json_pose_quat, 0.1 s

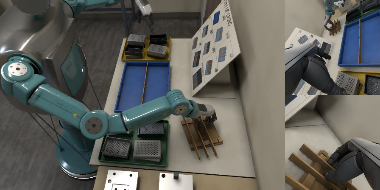R 715 -189 28, 7 2 -100, 95 30 8, 16, tips 15 31 124, 21 62 126, 4 62 125. L 450 243 191, 0 0 -100, -64 76 0, 72, tips 15 12 123, 16 -105 124, 6 -44 74. Base. Camera 593 -716 826, -13 63 -76, 99 11 -8
{"right": {"position": [0.715, -0.189, 0.028], "rotation": [0.023, 0.592, 0.805, 0.030], "gripper": 0.016, "thumb": [0.015, 0.031, 0.124], "index": [0.021, 0.062, 0.126], "middle": [0.004, 0.062, 0.125]}, "left": {"position": [0.450, 0.243, 0.191], "rotation": [0.002, -0.343, 0.939, 0.000], "gripper": 0.072, "thumb": [0.015, 0.012, 0.123], "index": [0.016, -0.105, 0.124], "middle": [0.006, -0.044, 0.074]}, "base": [0.000, 0.000, 0.000]}

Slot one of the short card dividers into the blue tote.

{"right": {"gripper": 0.006, "thumb": [0.015, 0.037, 0.124], "index": [0.021, 0.057, 0.126], "middle": [0.004, 0.057, 0.125]}, "left": {"index": [0.016, -0.106, 0.124]}}
